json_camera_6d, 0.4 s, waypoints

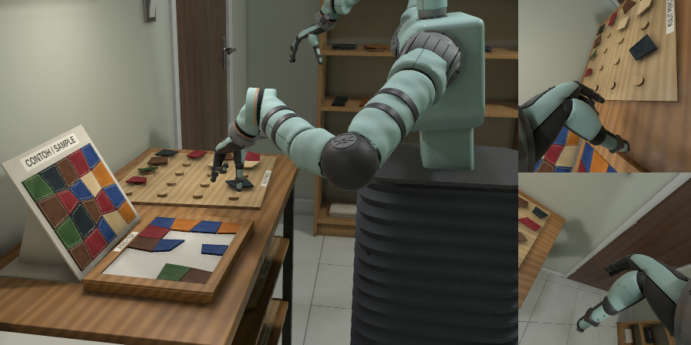R 141 -337 1757, 0 95 30, -81 -18 56, 81, tips 13 -10 103, 18 89 104, 3 90 105. L -72 20 1273, -11 97 20, 68 22 -70, 51, tips 12 4 104, 13 -82 106, 5 -37 63. Base. Camera 486, 0 -95 -30
{"right": {"position": [0.141, -0.337, 1.757], "rotation": [-0.592, 0.242, -0.768, -0.806, -0.181, 0.564], "gripper": 0.081, "thumb": [0.013, -0.010, 0.103], "index": [0.018, 0.089, 0.104], "middle": [0.003, 0.090, 0.105]}, "left": {"position": [-0.072, 0.020, 1.273], "rotation": [0.726, -0.057, 0.686, 0.679, 0.224, -0.699], "gripper": 0.051, "thumb": [0.012, 0.004, 0.104], "index": [0.013, -0.082, 0.106], "middle": [0.005, -0.037, 0.063]}, "base": [0.000, 0.000, 0.000]}

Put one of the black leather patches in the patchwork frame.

{"right": {"position": [0.140, -0.337, 1.758], "rotation": [-0.592, 0.241, -0.769, -0.806, -0.180, 0.564], "gripper": 0.081, "thumb": [0.013, -0.010, 0.103], "index": [0.018, 0.089, 0.104], "middle": [0.003, 0.090, 0.105]}, "left": {"position": [-0.064, -0.008, 1.419], "rotation": [0.964, -0.065, 0.257, 0.265, 0.289, -0.920], "gripper": 0.051, "thumb": [0.013, 0.003, 0.104], "index": [0.013, -0.082, 0.106], "middle": [0.005, -0.037, 0.063]}, "base": [0.000, 0.000, 0.000]}
